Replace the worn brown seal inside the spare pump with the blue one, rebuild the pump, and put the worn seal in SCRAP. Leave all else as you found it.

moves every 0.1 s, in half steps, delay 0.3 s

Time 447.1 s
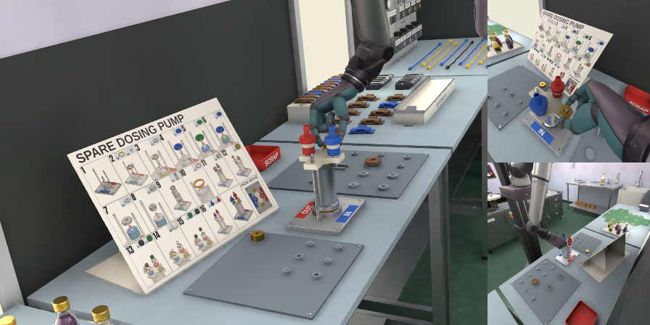C520 R534607564479588457409499542013t515525624i516563625m507543564r490542557l479540552e552483551

R508500489501620498500
R508500489501602498500
R507500492500574500500
R506500494500544500500t504513497m500501500
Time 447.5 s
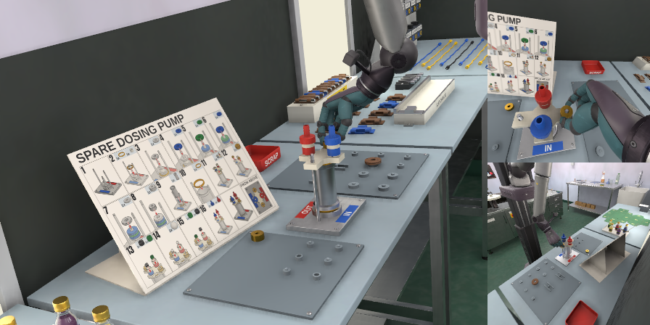C520 R534608564457588480459500591013t514526624i516563625m507544563r490542556l478541551e550479545

hold
hold
hold
hold
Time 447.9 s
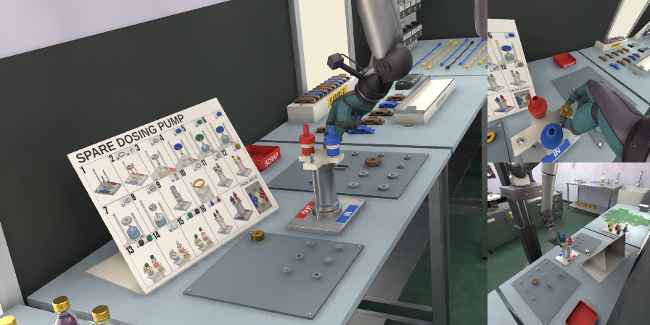C520 R535607564453588495490501600013t514527624i516565625m507545563r490542556l478541551e547478539

R498500499502500501500
hold
Rt505512497
R498500499502496501500t504509498i501490497
R497500501502484501500t501502499i500497499
